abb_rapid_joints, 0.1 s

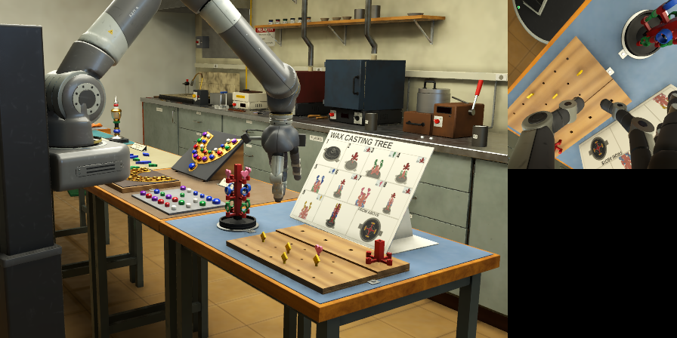R joints -2 36 -33 110 18 49 -95, 530 -208 132, 2 1 -100, 84 54 3, 28, tips 0 -26 176, 30 125 157, 0 24 179, -30 125 157. Torso joints 831. Base. Camera -616 -1223 480, 71 68 -19, 70 -72 1
MoveAbsJ [-2.2,35.8,-32.9,110.4,17.8,48.7,-94.6], vmax, fine, tool0;
g_MoveTo 27.6;
Set_thumb [0.0,-26.5,175.9];
Set_index [30.3,124.6,156.9];
Set_middle [0.0,24.4,178.6];
Set_ring [-30.3,124.7,157.0];
Set_torso [831.1];
Set_base [0.0,0.0,0.0];

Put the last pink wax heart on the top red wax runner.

MoveAbsJ [4.2,37.1,-29.2,108.7,16.4,47.8,-105.2], vmax, fine, tool0;
g_MoveTo 27.7;
Set_thumb [0.0,-26.6,175.8];
Set_index [30.3,124.3,157.4];
Set_middle [0.0,23.8,178.5];
Set_ring [-30.3,124.1,157.6];
